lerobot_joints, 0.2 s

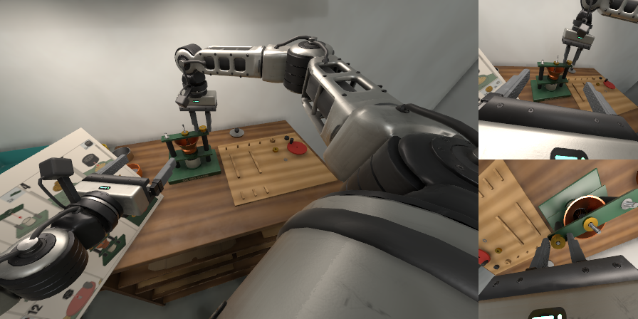R joints 97 45 -99 73 -84 88 -109, 539 -306 184, 0 0 -100, 70 71 0, 34. L joints 84 29 -106 124 -14 -47 -81, 431 -88 241, 63 -76 -17, -77 -64 0, 106. Torso joints 404. Base. Head -44 44. Camera 99 -57 501, 52 -50 -69, -70 -72 0
{"right_j1.pos": 96.9, "right_j2.pos": 45.1, "right_j3.pos": -98.7, "right_j4.pos": 72.7, "right_j5.pos": -84.3, "right_j6.pos": 87.7, "right_j7.pos": -108.5, "right_grip.pos": 31, "left_j1.pos": 84.4, "left_j2.pos": 28.8, "left_j3.pos": -106.5, "left_j4.pos": 124.1, "left_j5.pos": -13.8, "left_j6.pos": -46.8, "left_j7.pos": -81.2, "left_grip.pos": 96, "t1.pos": 404.4, "forward.pos": 0.0, "left.pos": 0.0, "turn_left.pos": 0.0, "pan.pos": -44.0, "tilt.pos": 44.0}

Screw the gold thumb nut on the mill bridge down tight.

{"right_j1.pos": 97.4, "right_j2.pos": 45.0, "right_j3.pos": -99.4, "right_j4.pos": 72.6, "right_j5.pos": -83.7, "right_j6.pos": 87.4, "right_j7.pos": -134.4, "right_grip.pos": 31, "left_j1.pos": 84.6, "left_j2.pos": 28.8, "left_j3.pos": -106.4, "left_j4.pos": 124.2, "left_j5.pos": -13.5, "left_j6.pos": -46.9, "left_j7.pos": -81.2, "left_grip.pos": 96, "t1.pos": 403.3, "forward.pos": 0.0, "left.pos": 0.0, "turn_left.pos": 0.0, "pan.pos": -44.0, "tilt.pos": 44.0}
